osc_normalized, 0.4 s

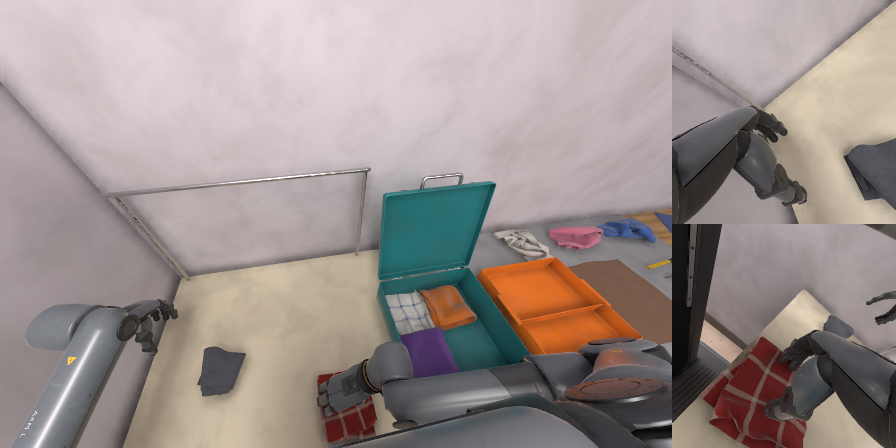R 208 -47 29, 1 1 -100, -6 100 1, 60, tips 17 8 124, 27 85 125, 6 85 125, -16 82 121. L 417 394 151, -20 0 -98, -98 -1 20, 80, tips 17 2 123, 28 -94 125, 6 -95 124, -17 -94 121. Base. Head -10 45. Camera 130 -14 757, 70 -12 -71, -17 -98 0

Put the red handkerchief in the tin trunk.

[0.000, 0.000, -0.003, 0.000, 0.000, 0.000, -0.44, -0.001, -0.006, -0.002, 0.000, 0.006, -0.002, 0.000, 0.000, 0.000, -0.003, 0.020, 0.001, 0.000, 0.000, 0.000, 0.000, 0.000, 0.000, -0.65, 0.000, 0.000, 0.000, 0.000, 0.000, 0.000, 0.000, 0.000, 0.000, 0.000, 0.000, 0.000, 0.000, 0.000, 0.000, 0.000, 0.000]
